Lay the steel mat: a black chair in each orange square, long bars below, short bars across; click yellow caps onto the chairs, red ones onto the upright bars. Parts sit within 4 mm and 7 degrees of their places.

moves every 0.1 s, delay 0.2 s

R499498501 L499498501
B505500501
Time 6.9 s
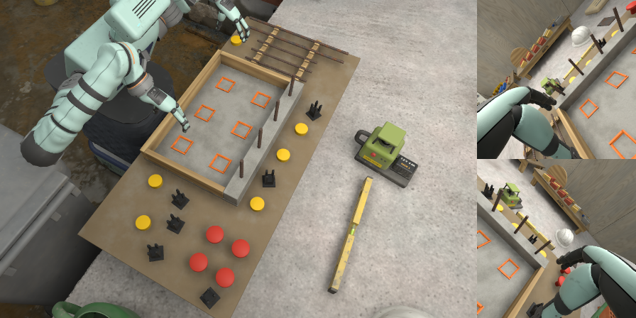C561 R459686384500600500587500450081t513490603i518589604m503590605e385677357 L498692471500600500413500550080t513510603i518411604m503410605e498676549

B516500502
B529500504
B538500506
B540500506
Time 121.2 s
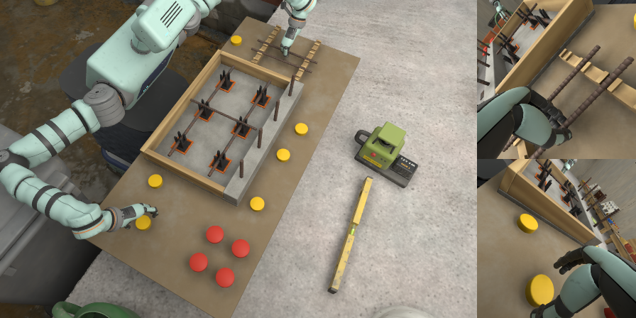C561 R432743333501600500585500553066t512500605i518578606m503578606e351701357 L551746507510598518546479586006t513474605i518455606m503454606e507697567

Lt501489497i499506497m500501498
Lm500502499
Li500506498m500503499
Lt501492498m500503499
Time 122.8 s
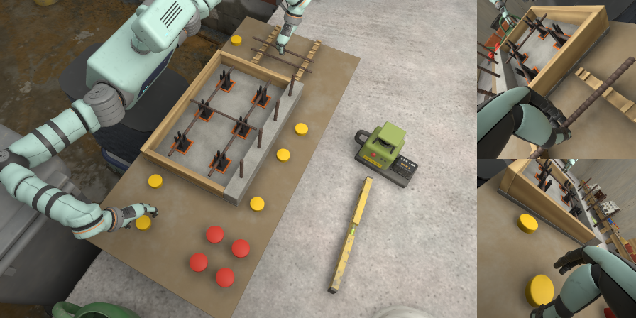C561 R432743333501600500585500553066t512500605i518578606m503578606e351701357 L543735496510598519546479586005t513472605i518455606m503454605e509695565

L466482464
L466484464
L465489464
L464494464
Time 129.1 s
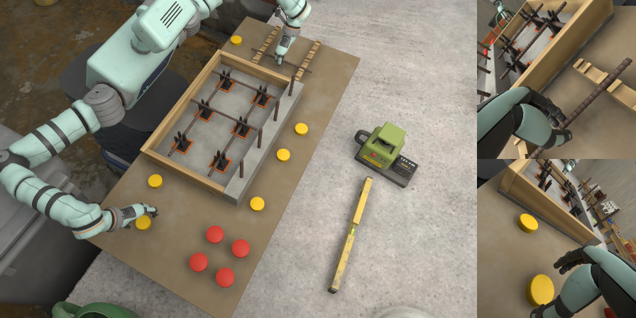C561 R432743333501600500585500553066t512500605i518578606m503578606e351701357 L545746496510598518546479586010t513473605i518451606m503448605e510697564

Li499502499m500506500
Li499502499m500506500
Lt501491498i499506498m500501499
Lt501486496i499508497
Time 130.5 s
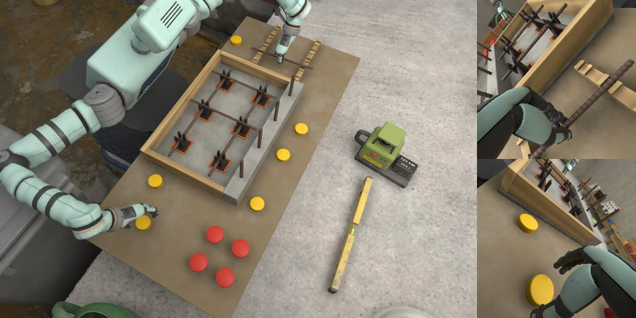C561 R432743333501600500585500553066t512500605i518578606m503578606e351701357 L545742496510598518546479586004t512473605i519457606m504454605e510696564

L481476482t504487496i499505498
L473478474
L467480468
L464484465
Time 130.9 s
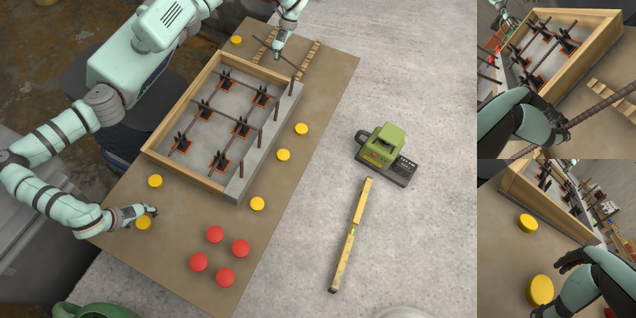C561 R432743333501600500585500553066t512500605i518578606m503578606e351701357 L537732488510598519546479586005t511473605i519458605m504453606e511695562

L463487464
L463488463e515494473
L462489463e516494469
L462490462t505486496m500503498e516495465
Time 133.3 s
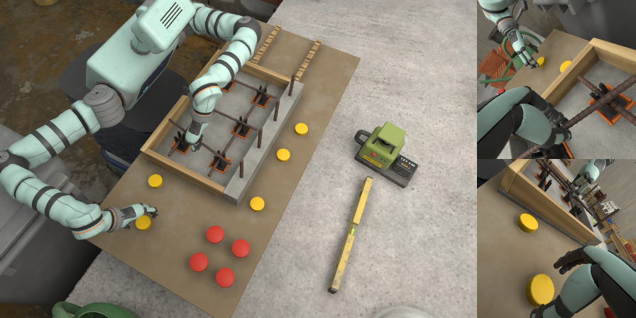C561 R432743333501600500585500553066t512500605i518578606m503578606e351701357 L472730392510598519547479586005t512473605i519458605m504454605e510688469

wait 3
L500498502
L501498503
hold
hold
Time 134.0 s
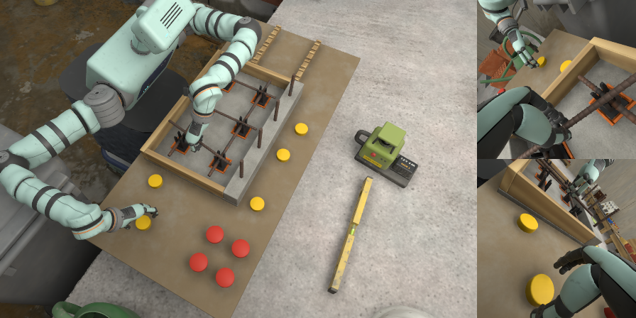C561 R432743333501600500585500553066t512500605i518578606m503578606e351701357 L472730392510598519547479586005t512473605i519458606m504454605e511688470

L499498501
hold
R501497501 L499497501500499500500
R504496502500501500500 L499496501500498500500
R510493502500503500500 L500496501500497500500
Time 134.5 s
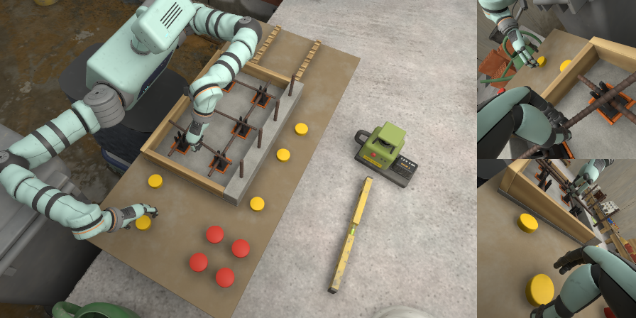C561 R432743333501600500585500553066t512500605i518578606m503578606e351701356 L473730392510598519546479586005t512473605i519457606m504454605e510688470

R516490502500505500500 L500497501499494500500
R522486502500507500500 L500498500499492500500
R528480501500509500500 L499497500499492499500
R532474500500512500500 L499498500499494499500
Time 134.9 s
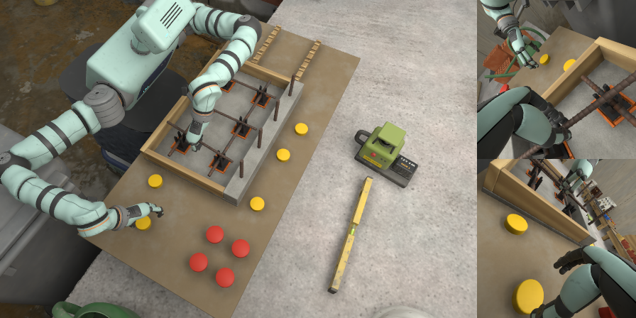C561 R439740334500600500588500547066t512500605i518578606m503578606e355699354 L473729392508598519539479590005t512473605i519457606m504454605e510687470

R534469500500515499500 L499501501500496500500
R536466500499516499500 L500502501500497500500
R536465500499515500500
R535467499500512499500
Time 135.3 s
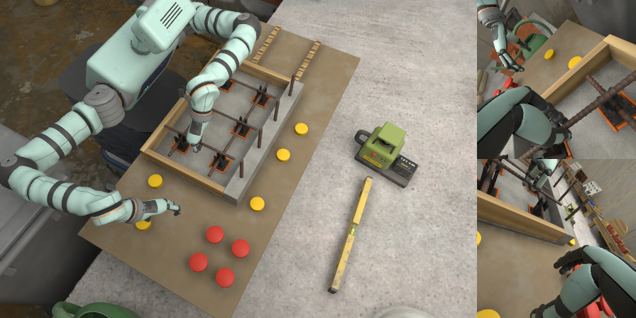C561 R454727333500600500596500527066t512500605i518578606m503578606e364695349 L473730391508598519532479593005t513473605i519457606m504454605e510685470

R532471500500509499500
R527476500500506499500
R522481500499503499500
R516487501
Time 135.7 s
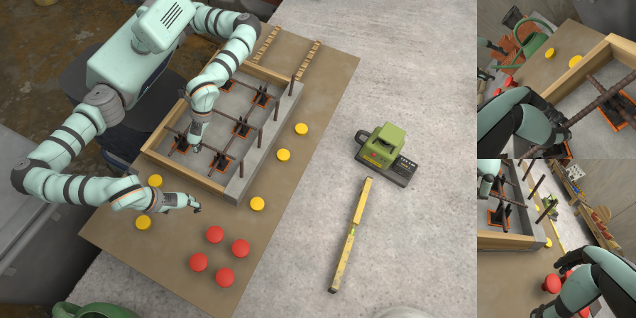C561 R469715332500600501599500513066t512500605i518578606m503578606e377691344 L473730391508598519532479593005t513473605i519457606m504454605e510685470

R510494501
R505498501
R502499501500500500500
hold
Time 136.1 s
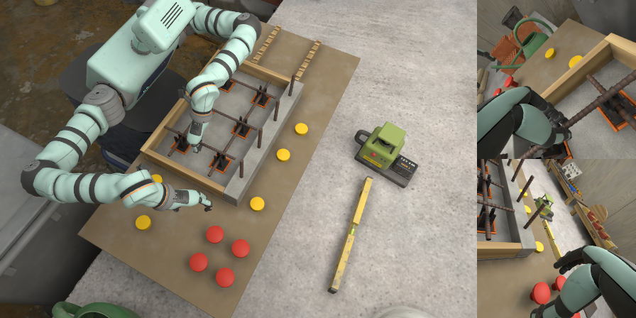C561 R474712332500600500599500512066t512500605i518578606m503578606e383690343 L473730391508598519532479593005t513473605i519457606m504454605e510685470

hold
hold
hold
R499497502
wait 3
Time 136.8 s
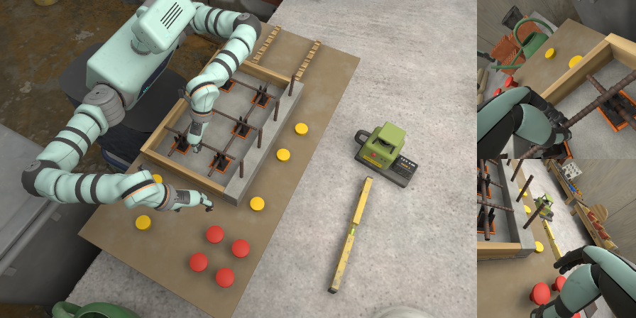C561 R474712332500600500599500512066t512500605i518578606m503578606e383689343 L473730391508598519532479593005t513473605i519457606m504454605e510685470

L499498502500501500500
L498498502500502501500
L499502502
R500498502 L499507501
L499510501
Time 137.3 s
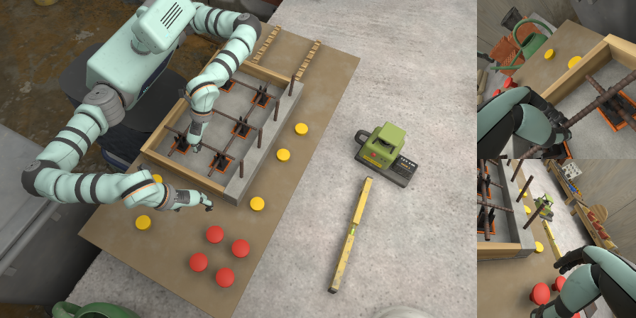C561 R474712332500600500599500512066t512500605i518578606m503578606e383689343 L472730392507598519533480592005t513473605i519457606m504454605e510686470

L500511502
L500510502
L499507501
L499504501m500502500
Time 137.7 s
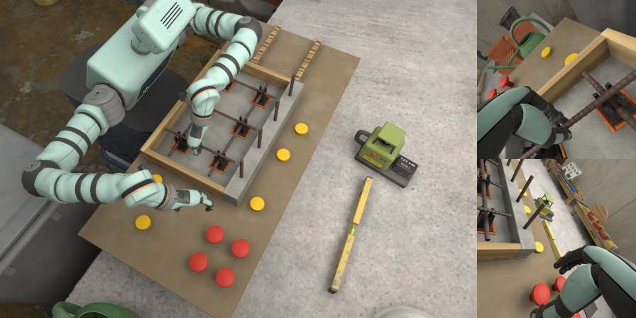C561 R474712332500600500599500512066t512500605i518578606m503578606e383689343 L472736392507598519533480592005t513473605i519457606m504454605e511689470

L500502502
L500500502
hold
hold
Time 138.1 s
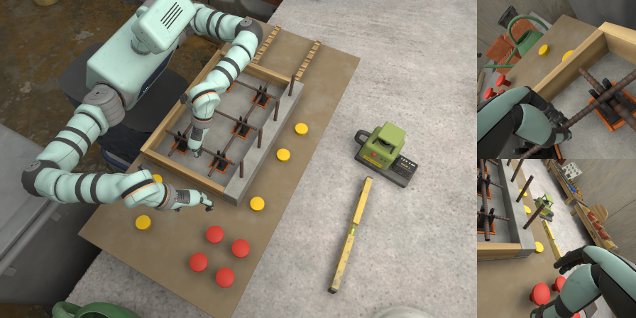C561 R474712332500600500599500512066t512500605i518578606m503578606e383689343 L472738392507598519533480592005t513473605i519457606m504454605e511690470

R496500502 Lt502493498i499503499m500501499
R493502502 Lt499500500i500499500m500500499
R488506502 L499497501t500501500m500499500
R483511502 L499496501t500501500i500498501m500498501
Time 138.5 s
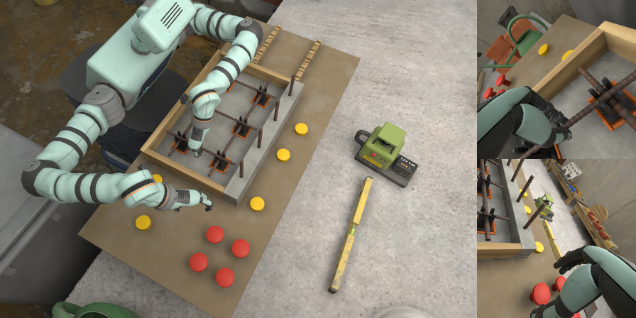C561 R473713332500600500599500512066t512500605i518578606m503578606e381690343 L472738392507598519533480592005t513473605i519457606m504453605e511690470

R477517503500497500500 L500493501t501501500i500497501m500497501
R471521503500494500500 L500489502t501502499i500496501m500496500
R466524504500490500500 L501484504t501507499i500487499m500492499
R462527505500487500500e475512509 L504479507500499500500t500511499i499482499m500488499
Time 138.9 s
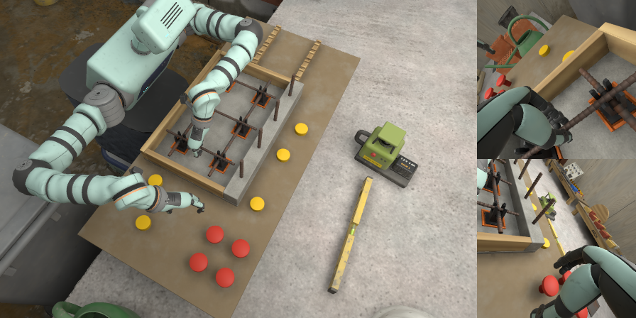C561 R465720333501600500599499515066t512500605i518578606m503578606e371692346 L472736392507598519533480592009t512475605i519455606m504451606e511689470

R460526504500485501500 L511477516499496500500t500514500i499478499m500484500
R459524503500484501500 L519478524498493500500t500516500i499480499m500482500
R462521502500485501500 L526479532498491501500t500518500i500482499m500481500
R466517501501487500500 L530481538498488501500t500513500i500488500
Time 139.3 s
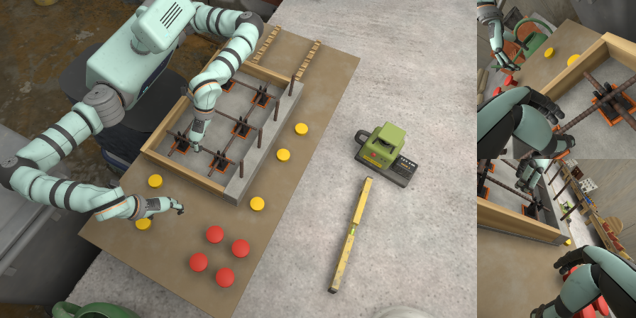C561 R448732334501600500594499534066t512500605i518578606m503578606e358698352 L476728396506598518529481594037t513487605i518437606m504438605e514684478

R472514500501490501500 L532485541497486501500t500506500
R479512500500493501500 L533489542497485501500i500497500
R487509500 L534493543497484500500e510497552
R494505501500498500500 L535495543497484500500e506498554
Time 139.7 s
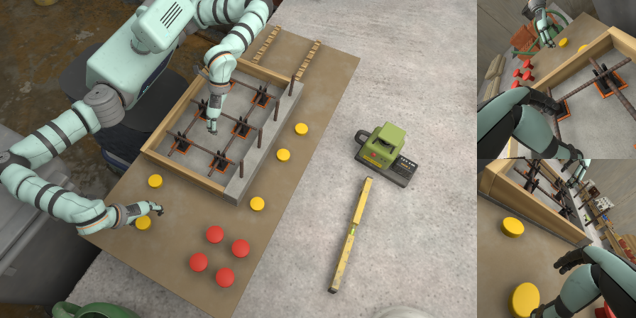C561 R434740334501600500586499551066t512500605i518578606m503578606e352700356 L489721412502599514511486598066t513501605i518422606m504422605e522680500

R498501501 L535497542496484500500
L535499542497483500500
L535499542497484499500
L536498541497485499500
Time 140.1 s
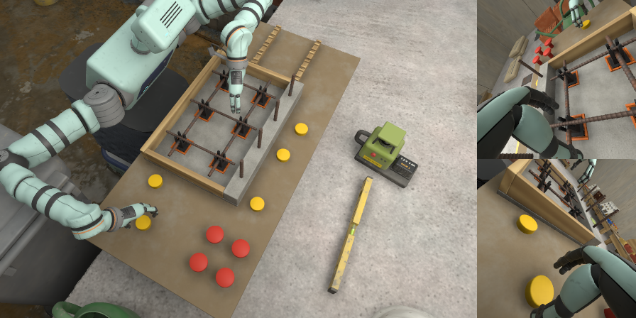C561 R432743333501600501585499553066t512500605i518578606m503578606e351700357 L505720431499600508487492599066t513500605i518421605m504421605e523681524

L536497541497486499500
L536495541498487499500
L535494541498489499500
L535493540499491499500
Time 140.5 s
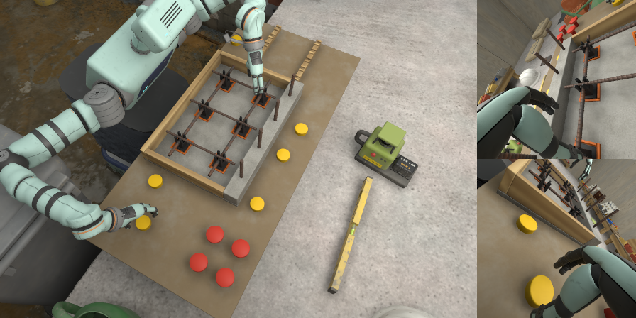C561 R432743333501600501585499553066t512500605i518578606m503578606e351700357 L520719448499600502465498594066t513500605i518421605m504421605e518684545

L536492540500495499500
L536491539
R499499501 L536491539
L535491539
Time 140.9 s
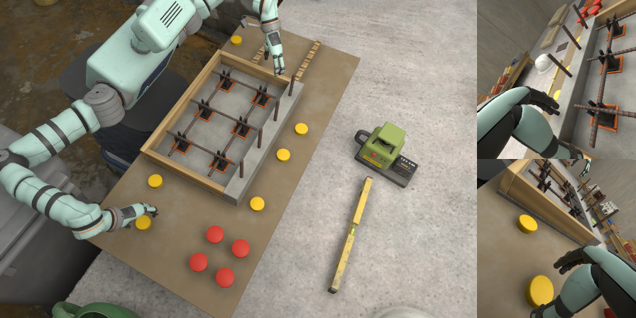C561 R432743334501600501585499553066t512500605i518578606m503578606e351700357 L536717466500600500455500589066t513500605i518421605m504421605e511688559

L532491537
L529492533
L524494527
L519496521
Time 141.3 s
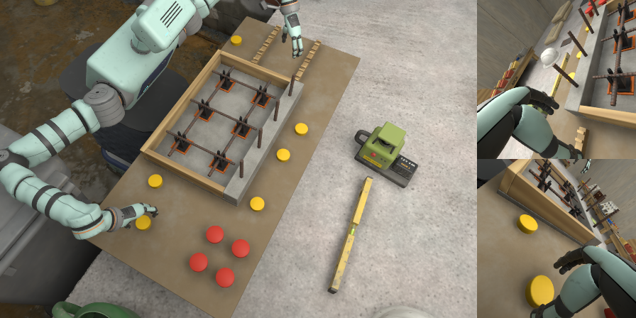C561 R432743334501600500585499553066t512500605i518578606m503578606e351700357 L552713482500600500455500590066t513500605i518421605m504421605e507690565

L513498514
L507500508
L502500504
hold
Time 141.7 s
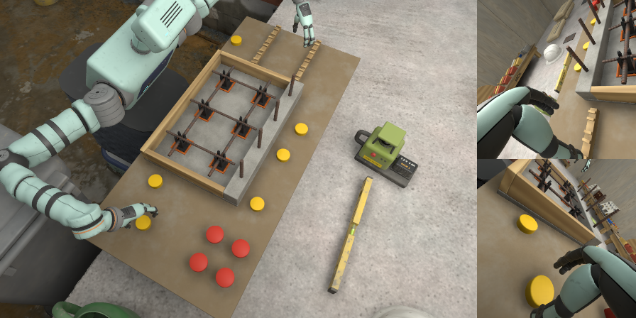C561 R432743334501600500585499553066t512500605i518578606m503578606e351700357 L559712490500600500455499590066t513500605i518421605m504421605e506690566

hold
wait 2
L499498500
R500498500 L498498499
hold
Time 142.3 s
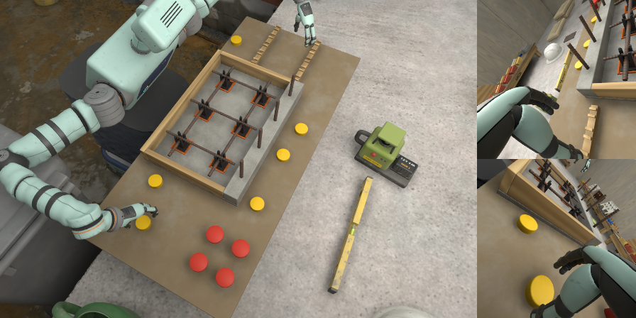C561 R432743334501600500585499553066t512500605i518578606m503578606e351700357 L560713491500600501455499589066t513500605i518421605m504421605e506690566

R499499500
hold
hold
R500503501499500501500t501505500i500497500m500495500
R500508501
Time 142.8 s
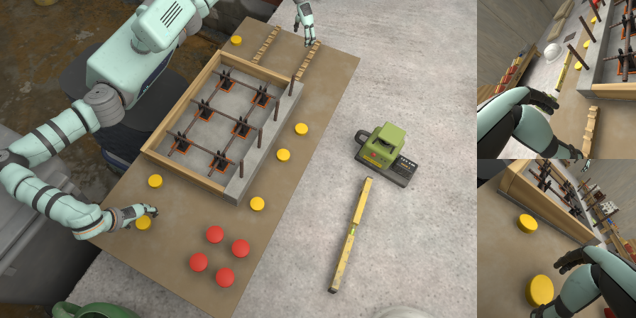C561 R432743333501600500585499553066t512500605i518578606m503578606e351700357 L559713491500600501455499589066t513500605i518421605m504421605e506690566

R499511501e503504497
R499511501t500505500i500497500m500495500
R499508501t500505500m500495500
R499505501i500497500m500495500
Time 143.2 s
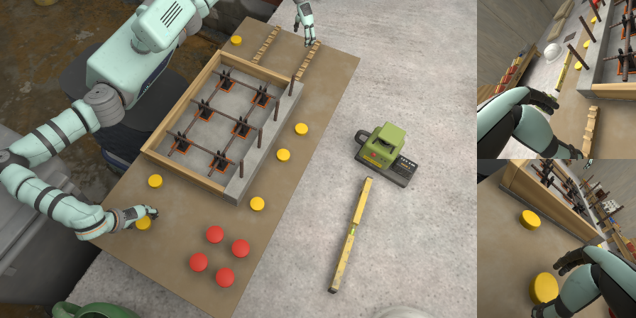C561 R432748333500600500585500553058t513504605i518575606m503574606e351702356 L559713491500600501455499589066t513500605i518421605m504421605e506690566

Rt500504500m500495500
Rt500504500i500498500m500495500
Rt500504500i500497500m500495500
Rt500504500m500494500
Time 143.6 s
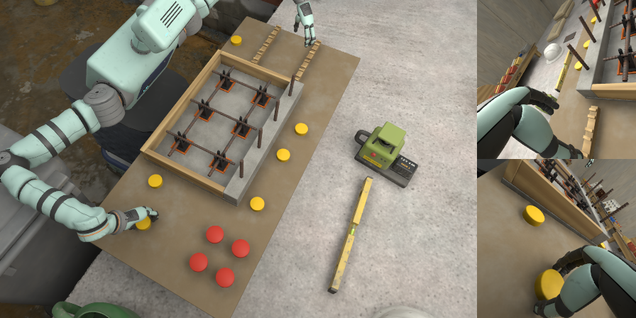C561 R432750333500600500585500553049t513509605i518572606m503568606e351702356 L559713491500600501455499589066t513500605i518421605m504421605e506690566

Rt500499500i500497500m500499500
Ri500497500
Ri500496500
Ri500496500
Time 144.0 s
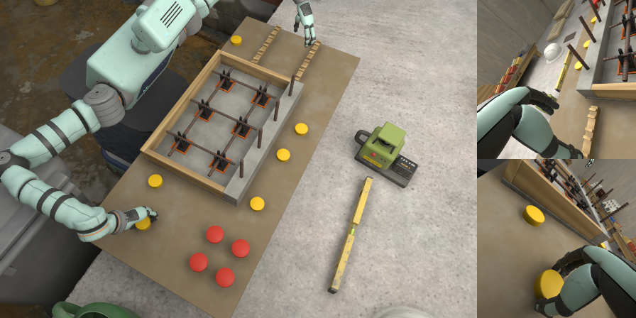C561 R432750333500600500585500553045t513510605i518569606m503565606e351702356 L559713491500600501455499589066t513500605i518421605m504421605e506690566

R500495501i500495500
R500491502i500494500
R503485508i500494500
R506481516t500504500i500497499m500498499
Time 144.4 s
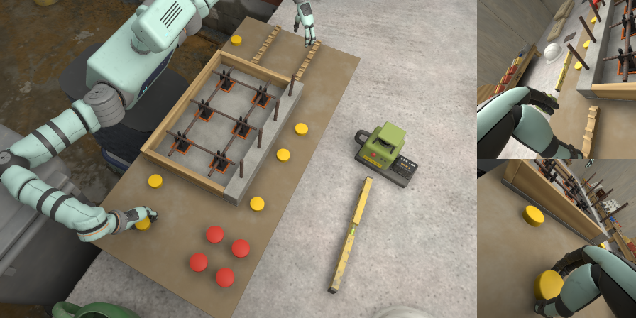C561 R432749334500600500585500553044t513509605i518565606m503565606e351701356 L559713490500600501455499589066t513500605i518421605m504421605e506690566

R510478525t500512499i500495499m501496499
R514476532t501519498i500491498m501494499
R517476539500498501500i500490498m500495499e508497494
R519477543500495501500t502518497i499488497m500493498e514496490
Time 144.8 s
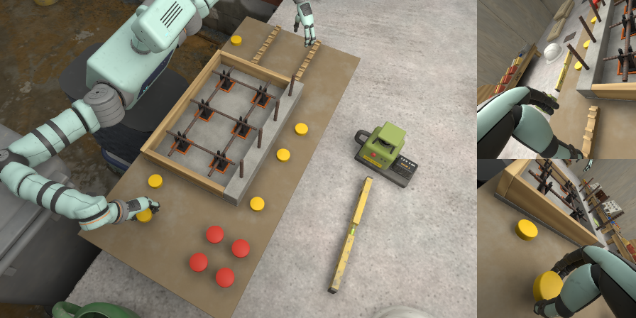C561 R436741342500600499585501553041t512510605i518563606m503563605e351700357 L559713491500600501455499589066t513500605i518421605m504421605e506690566

R521480546499493501500e519493487 Le500497498
R521483547499492502500
R520485548499491502500m500494499 L499498501
R520488549499491502500
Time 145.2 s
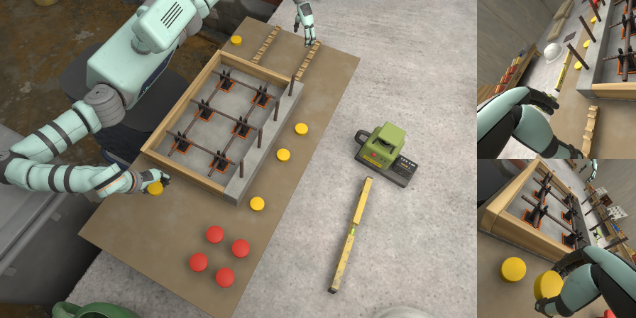C561 R445732361497600497580504559039t513511605i518562605m503563605e358697352 L560713490500600501455499589066t513500605i518421605m504421605e506689566

R521490549499491502500
R521491549499490502500
R520493550499489501500
R520495550498490501500e556480492
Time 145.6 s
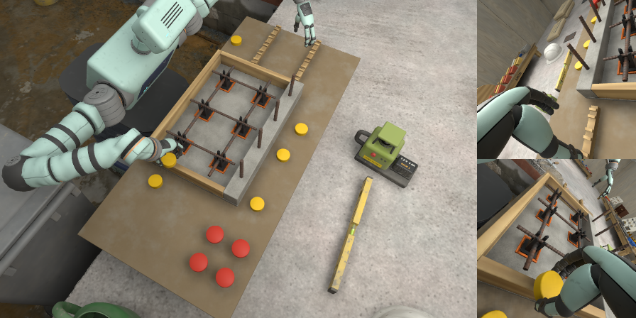C561 R454727382494600494571509569039t513511605i517562605m503563605e375691345 L560713491500600501455499589066t513500605i518421605m504421605e506689566

R520496550498490502500
R519497551498490502500
R519498551499491501500
R519499550499492500500e560482516
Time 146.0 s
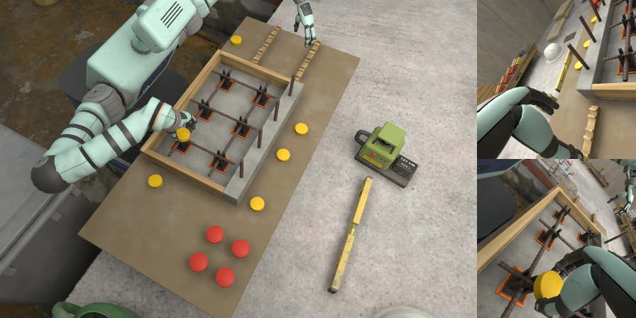C561 R463726404492599488559514579039t513511605i517562605m503563605e401682344 L559713491500600501455499589066t513500605i518421605m504421605e505689566

R517500547499493500500e555484521
R515501543499494500500e549488523
R512503535500496500500e539493520
R509503526500498500500
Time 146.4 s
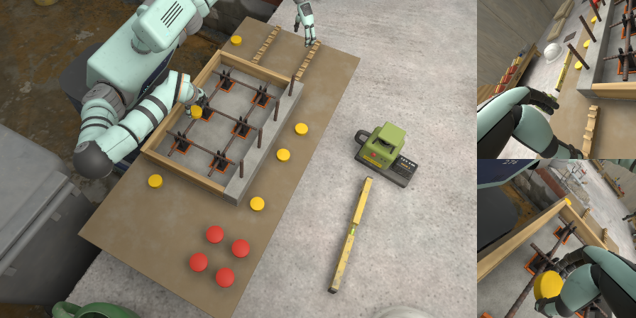C561 R470726425491598485549518585039t513511605i517562605m503563605e425674353 L560713491500600501455499589066t513500605i518421605m504421605e506689566

R506503517
R503503509
Rt500513499i500492499m501496499
R499500500
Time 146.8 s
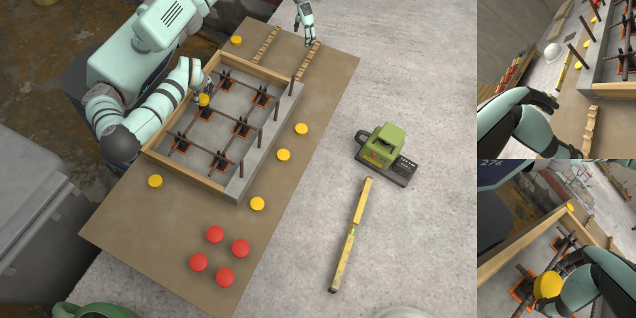C561 R474728436491598483547519586039t513511605i517562605m503563605e434673358 L560713491500600501455499589066t513500605i518421605m504421605e505689566

R499499500t500513498
hold
R499498500500499499500
R498498500498499496500
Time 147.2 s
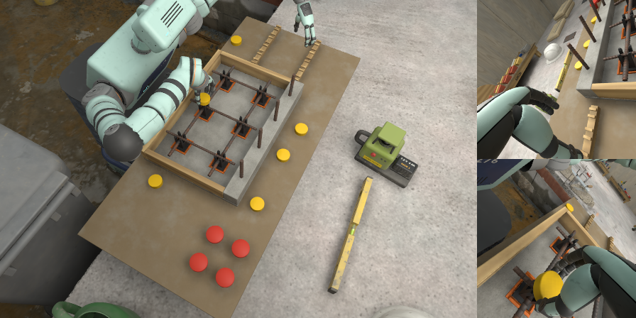C561 R475729436491598484547518586040t513511605i518562606m504563605e434673358 L560713491500600501455499589066t513500605i518421605m504421605e505689566

R498499501497500494500
R498502502497500496500
R498505501
R498506499
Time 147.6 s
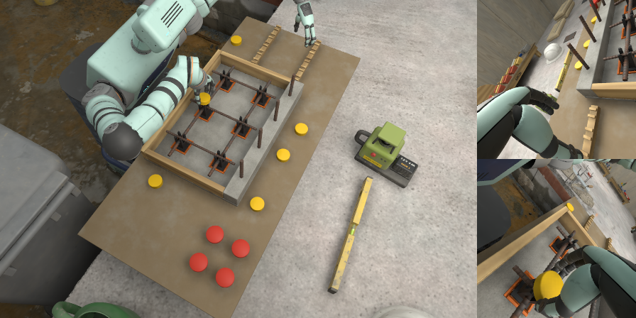C561 R475729436497598481547518586040t513511604i518562606m504563605e434671359 L560713491500600501455499589066t513500605i518421605m504421605e505689566

R499504498
R498501497
R496500496501500499500
R496500496505500497500
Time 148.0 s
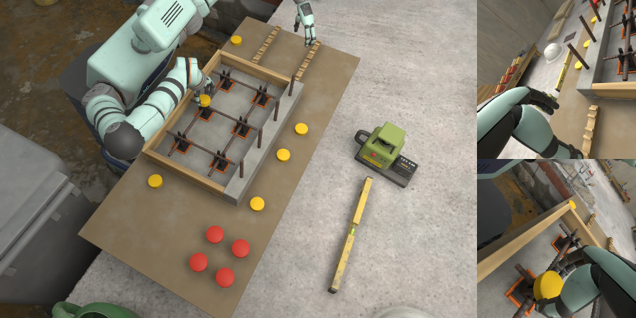C561 R474731436497598480547519586040t513511604i518562606m504563605e435672359 L560713491500600501455499589066t513500605i518421605m504421605e505689566

R497501497509500495500
R498502498510500495500
R499502499509500496500
R499501500505500497500
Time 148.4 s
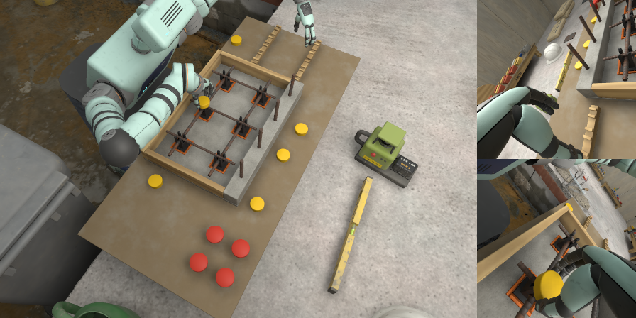C561 R474732435502599489548508587040t513511604i518562606m504563605e430677353 L560713491500600501455499589066t513500605i518421605m504421605e505689566

Rt502513499m500495499
hold
hold
Rt501507499i500496499m500498499
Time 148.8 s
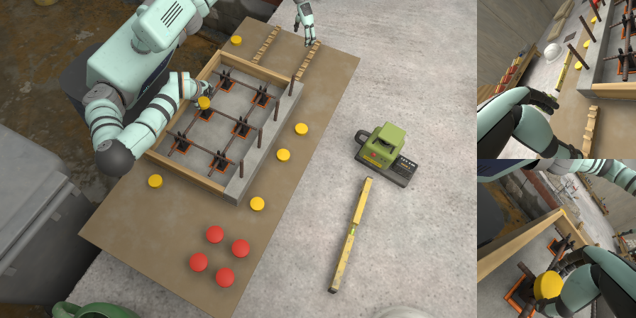C561 R474733435506600495548501588040t513511604i518562606m503563605e429679351 L560713491500600501455499589066t513500605i518421605m504421605e505689566

R499498500t499500500i500501500m500501500
Rt499499500
R499496500t499499500i500502500m500502500
R499492500t500498500i500502500m500503500
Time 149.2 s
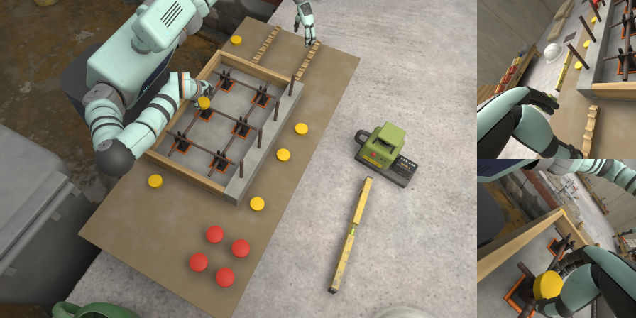C561 R474733435506600495548501588042t513509604i518563605m503563605e429679351 L560713491500600501455499589066t513500605i518421605m504421605e505689566

R498489500t500498500i500503500m500503500
R497489497501500501500t500494500i500509500m500508500
R495490492502500502500t500496500
R493493487502500503500t500499500
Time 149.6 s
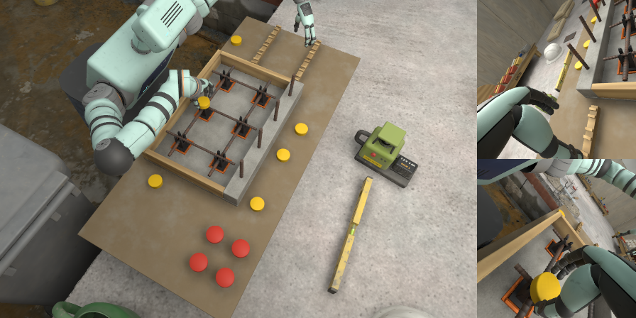C561 R474730435506600496548501588047t513507605i518566606m503566605e427678351 L560713491500600501455499589066t513500605i518421605m504421605e505689566

R491497485502500503500i500502500
R491501486502500502500
R493504490501500502500
R496508495e496503497
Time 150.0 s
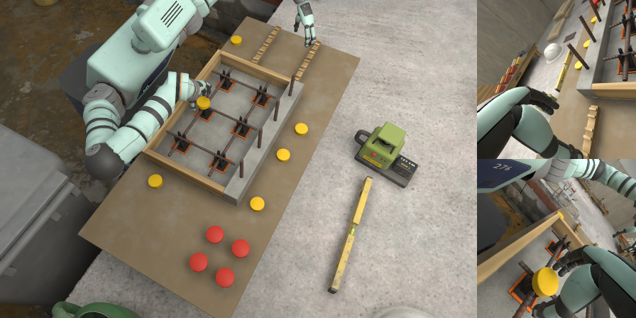C561 R471728430502600499548500588056t513505605i518573606m503573605e420681347 L560713491500600501455499589066t513500605i518421605m504421605e505689566

R498511498
R498512499
R499513498
R499513498
